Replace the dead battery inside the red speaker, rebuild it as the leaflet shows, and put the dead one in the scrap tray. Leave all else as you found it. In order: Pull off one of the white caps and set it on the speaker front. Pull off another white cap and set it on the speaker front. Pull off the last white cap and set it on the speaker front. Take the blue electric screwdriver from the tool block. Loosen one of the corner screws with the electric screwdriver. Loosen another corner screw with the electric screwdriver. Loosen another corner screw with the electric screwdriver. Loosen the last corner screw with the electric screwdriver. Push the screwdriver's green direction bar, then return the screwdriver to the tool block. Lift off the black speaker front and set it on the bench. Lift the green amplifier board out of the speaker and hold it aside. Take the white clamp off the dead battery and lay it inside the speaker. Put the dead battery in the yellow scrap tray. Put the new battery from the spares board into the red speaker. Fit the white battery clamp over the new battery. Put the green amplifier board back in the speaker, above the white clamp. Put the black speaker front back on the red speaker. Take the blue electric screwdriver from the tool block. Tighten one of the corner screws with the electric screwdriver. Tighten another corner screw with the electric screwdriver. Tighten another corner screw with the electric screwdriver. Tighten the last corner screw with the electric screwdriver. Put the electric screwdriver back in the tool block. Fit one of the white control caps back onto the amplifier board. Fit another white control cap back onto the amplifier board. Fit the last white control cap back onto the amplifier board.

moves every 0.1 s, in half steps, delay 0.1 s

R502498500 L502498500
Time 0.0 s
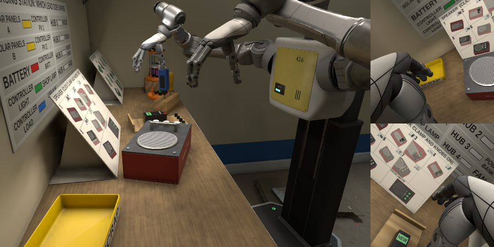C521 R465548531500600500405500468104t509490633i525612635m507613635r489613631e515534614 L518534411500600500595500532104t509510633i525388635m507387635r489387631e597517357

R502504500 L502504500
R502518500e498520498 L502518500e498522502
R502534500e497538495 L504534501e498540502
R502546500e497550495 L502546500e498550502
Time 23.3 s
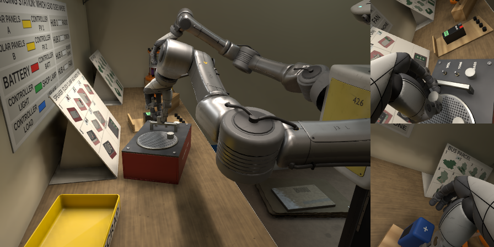C521 R474548580501600499406501533075t511506634i525596636m506596635r489597631e574541562 L480574445500600500557500418011t516463633i527436635m506436635r489454561e527549346

L498540478t503467485i496519492m500515492
L501542492t502474489i498515494m499512494r499499499
L502538496t502475490
L502524498t502474490
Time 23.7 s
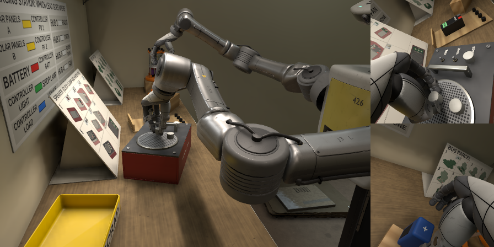C521 R474548580501600499406501533075t511506634i525596636m506596635r489597631e574541562 L479583443501600500557500418012t516464634i527436635m507436635r489453560e528555343

Lt502474490
Lt502472488i496515494
Lt503468486i495517493m499514493r500501501
Lt502474490i496514495m499511495
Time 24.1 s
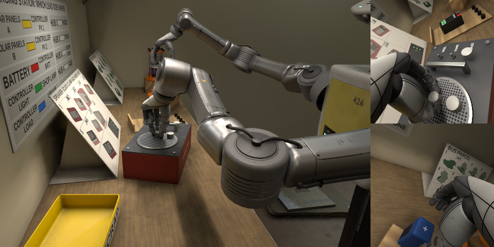C521 R474548580501600499406501533075t511506634i525596636m506596635r489597631e574541562 L479584443500600500557500418012t516464634i526436635m506436634r488453560e528555343

Lt500491498i499505499m500504499r500499500
Lt500501500i501500500m501500500r500499499
Li501500500m501499500
Lt500500499i501499500
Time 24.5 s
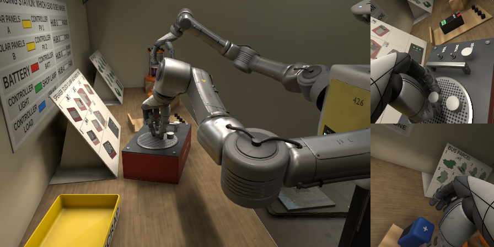C521 R474548580501600499406501533075t511506634i525596636m506596635r489597631e574541562 L479584443500600500557500418015t516467634i527435636m507435635r488452559e528555343

Lm500499500
Lt500502500i500496500m500497500
Lt499506500i500491500m500492500r500502503
Lt498509500i500487499m500490500r501503507
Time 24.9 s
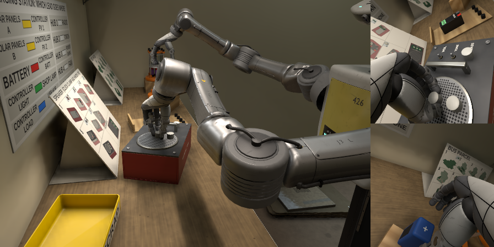C521 R474548580501600499406501533075t511506634i525596636m506596635r489597631e574541562 L479584442501600500557500418025t515471634i527430635m507429635r489454561e528556343

Lt499506500i499487499m500493500r501503508
Li498491500r500502507
Lt500501501i499500501r500501505
Lt500496500i500501501m500501500
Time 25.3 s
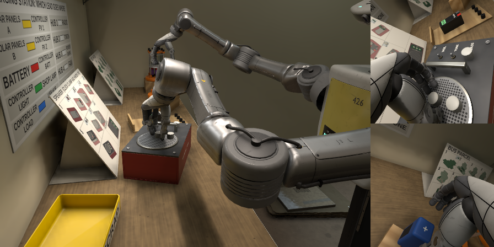C521 R474548580501600499406501533075t511506634i525596636m506596635r489597631e574541562 L479584443501600500557500418037t514474634i525419635m507424635r489457570e528555343

Lt501488498i500506500m500505499r500499499
L502496498t502480495i499509499m499509498r500500497
L502478498t499505501i500503500m500498501r500500501
L504456502
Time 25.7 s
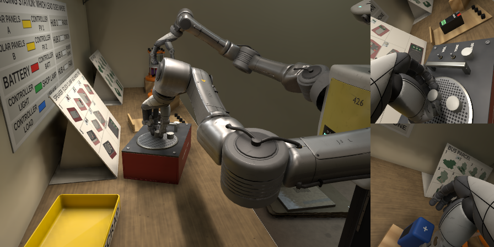C521 R474548580501600499406501533075t511506634i525596636m506596635r489597631e574541562 L479582443501600500557500418019t517463632i525427635m506429634r489457569e528555343

L518448521t498514502
L532454546t499505500
L541466567500500502500t500501500e492472555
L544480577t500499500
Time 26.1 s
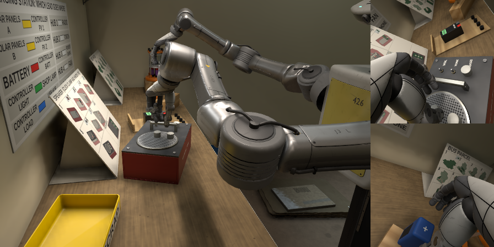C521 R474548580501600499406501533075t511506634i525596636m506596635r489597631e574541562 L486573454500600500557500418035t514475634i526425635m507424635r489456571e526548350

L546488579
L544492571
L532508546
L518526521
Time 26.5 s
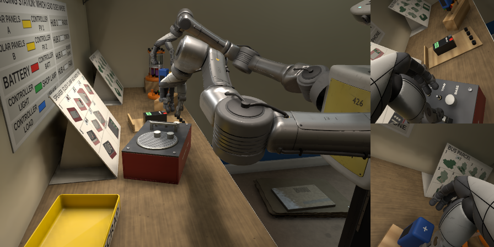C521 R474548581501600499406501533075t511506634i525596636m506596635r489597631e574541561 L493573466500600500557500418034t514475634i526425635m507424635r489456571e526546362

L506522506
hold
hold
hold
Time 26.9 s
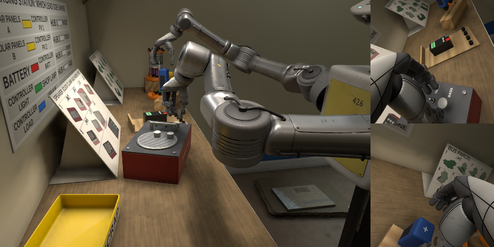C521 R474548580501600499406501533075t511506634i525596636m506596635r489597631e574541561 L493576467500600500557500418034t514475634i526425635m507424635r489456571e526549362

hold
L502514496t500499500i500501500m500501500
L502532496t500495499i500502500m500503499
L502538498t500499500i500501500m500502500
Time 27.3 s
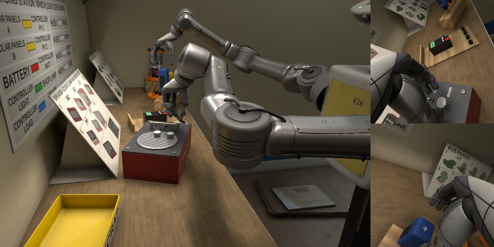C521 R474548580501600499406501533075t511506634i525596636m506596635r489597631e574541561 L493579467500600500557500418031t515473634i526426635m507425635r489456571e526551362

L504534498t500496500i500502500m500502500
L504520498t501489498i499505499m500505499r500500497
Lt500499500i500501500m500501500r500500501
Lt499504501i500498501m500498501r500500501
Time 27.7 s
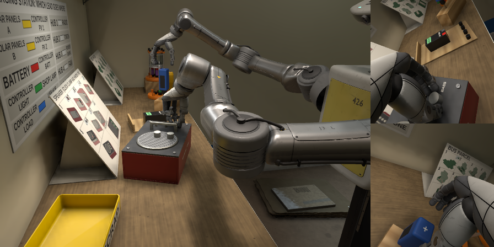C521 R474548580501600499406501533075t511506634i525596636m506596635r489597631e574541561 L493584467500600500557500418021t516466633i525429635m507429635r489457570e526554361

Lt499504502i501499501m500500501
Lt500497501i500504500m500505500
Lt501492500i500509500m500509500
Li500506500m500506500
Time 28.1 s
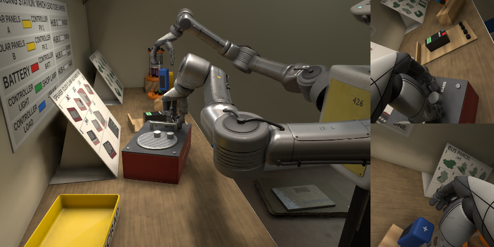C521 R474548580501600499406501533075t511506634i525596636m506596635r489597631e574541561 L493584467500600500557500418018t516467635i526432636m507432636r489456571e526554361

Lt501494500i500506500m500506500
Lt501491497i499504498m500504498
Lt503475490i498511495m499511494r500500497
Lt505463483i497517493m499517491
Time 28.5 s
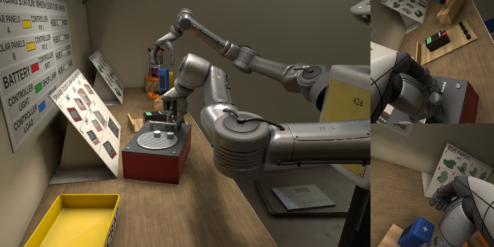C521 R474548580501600499406501533075t511506634i525596636m506596635r489597631e574541561 L493584467500600500557500418013t516464634i526434635m507435635r489456569e526554361

L502494498t505463482i497519493m499518491r500500497
L502476498t504463481i496520492m499518490r500500497
L502456498t504463482r500500497
L500446494t504464482m497519490r500500497
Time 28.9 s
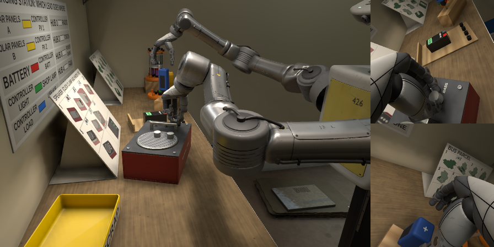C521 R474548580501600499406501533075t511506634i525596636m506596635r489597631e574541561 L493580467500600500557500418012t516463634i526434635m509434635r489456566e526551361

L491450487t504463482r500499497
L471464466t504464482r500499497
L452480448t504464482r500499497
L436492433t504464482e501494462
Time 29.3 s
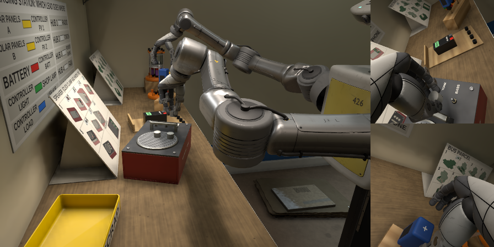C521 R474548580501600499406501533075t511506634i525596636m506596635r489597631e574541561 L487572461500600500557500418012t516462634i525434635m506435635r489455562e526547358

L432498429t504464482i497521491r500499498e499492464
L436502433t504464482e502500470
L445510440t504464482r500498499
L463526459t504464482
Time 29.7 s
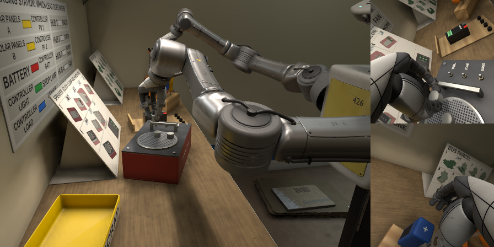C521 R474548580501600499406501533075t511506634i525596636m506596635r489597631e574541562 L473573447500600500557500418011t517462634i527434635m506436635r489454560e526547350

L480540478500500502500t504464483
L493546491t504465483
L500542496t504465482m500517491
L504524498t503465483
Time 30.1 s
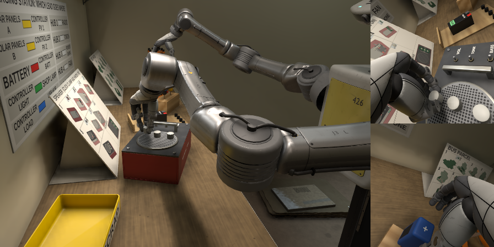C521 R474548580501600499406501533075t511506634i525596636m506596635r489597631e574541562 L470583444500600500557500418011t517462634i528434635m507436635r489453560e527553348

Lt503466484
Lt504465483i495519492
Lt504465483
R502502498 L502500500t502473489i496514495m498513494
R506518496502498502500 Lt501491497i498505498m499505498
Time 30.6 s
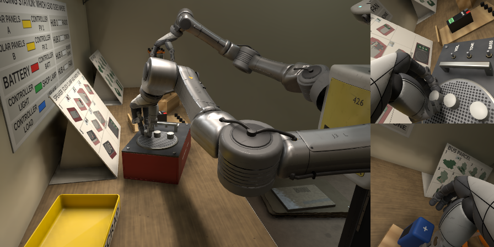C521 R474548580501600499406501533075t511506634i525596636m506596635r489597631e574541562 L470584444499600500557501418011t516463634i528435635m509435635r489453560e527554348

R508538495 Lt500501500i500499500m500499500
R506556500
R504568500 Li500499500
R502572498 Lt500500499i500499500m500499500
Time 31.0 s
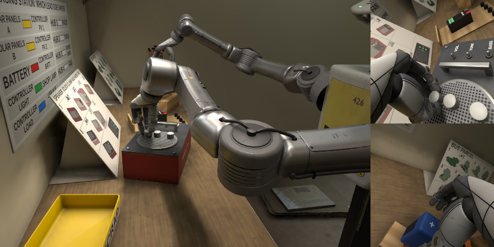C521 R475560580500600500405500532075t511506634i525596636m506596635r489597631e580546564 L470584444499600500557501418016t516465634i528433635m508433635r489453560e527554348

R504566498 Lt500502500i500497500m500497500
R504540498 Lt499506500i499493500m500493500r500502503
Lt498510500i498491500m499490500r500503507
Li498492500m499494500r500503507
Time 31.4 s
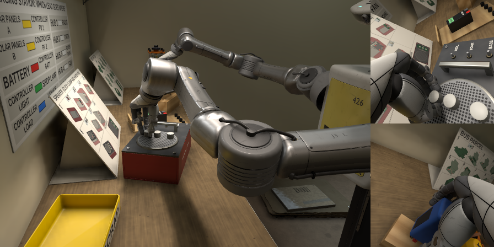C521 R475570580500600500405500532075t511506634i525596636m506596635r489597631e582550566 L470584444499600500557500418029t515471634i527426635m508426635r489455563e527554348

Rt500503500i500499500m500498500r500498500 Lt499504500i499498500r500501506
Rt500504500m500499500r500497500 Lm499500500r500500504
Rt501511500i500495500m500497500 Lt500499500r500500503
Rt500501500i500498500m500499500
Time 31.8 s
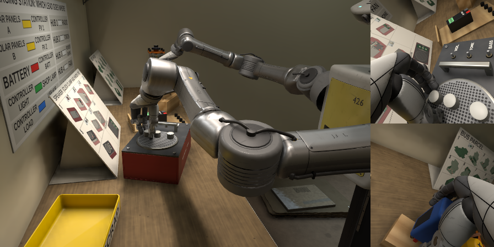C521 R475570580500600500405500532070t512509634i525595635m506595635r489595631e582550566 L470584444499600500557500418035t514475634i526424635m507424635r489456570e527554348

Rt500500501m500499500r500498500
Rt500498500i500498500m500497500r500497500
Rt500505500m500499500 L502494498
Rt500499500i500499500m500499500 L504474496
